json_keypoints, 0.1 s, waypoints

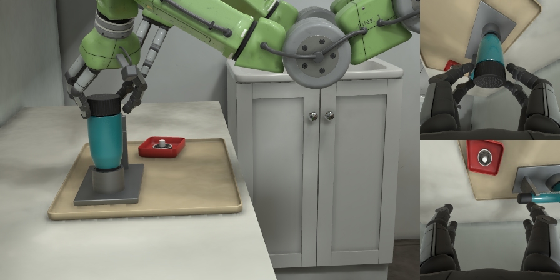R 580 -231 204, 44 -2 -90, 3 100 0, 126, tips 18 -75 147, 18 74 146, -18 74 147, -18 -74 146. L 628 19 172, 21 -45 -87, 90 43 0, 57, tips 19 36 146, 18 -37 146, -18 -37 147, -18 36 147. Base. Camera 492 1083 384, -4 -96 -26, -100 5 -2
{"right": {"points": [527.6, -228.7, 312.1, 577.7, -303.7, 204.4, 582.5, -157.7, 204.1], "thumb": [18.4, -74.6, 146.6], "index": [18.4, 73.9, 146.5], "middle": [-18.4, 74.3, 146.5], "ring": [-18.4, -74.4, 146.5]}, "left": {"points": [602.3, 73.5, 276.4, 662.4, 35.5, 172.3, 592.8, 2.6, 172.6], "thumb": [19.2, 36.4, 146.0], "index": [18.4, -36.6, 146.4], "middle": [-18.4, -36.9, 146.7], "ring": [-18.4, 36.4, 146.6]}, "base": [0.0, 0.0, 0.000]}

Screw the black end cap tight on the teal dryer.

{"right": {"points": [527.4, -228.8, 312.2, 577.5, -304.1, 204.8, 582.5, -158.1, 204.0], "thumb": [18.4, -73.7, 146.4], "index": [18.4, 73.8, 146.5], "middle": [-18.4, 74.2, 147.0], "ring": [-18.4, -73.5, 146.1]}, "left": {"points": [585.9, 62.7, 276.0, 656.9, 47.6, 171.9, 597.3, -9.5, 172.2], "thumb": [18.4, 40.2, 146.0], "index": [18.4, -40.4, 146.4], "middle": [-18.4, -40.3, 146.7], "ring": [-18.4, 40.3, 145.8]}, "base": [-0.4, -0.1, 0.000]}
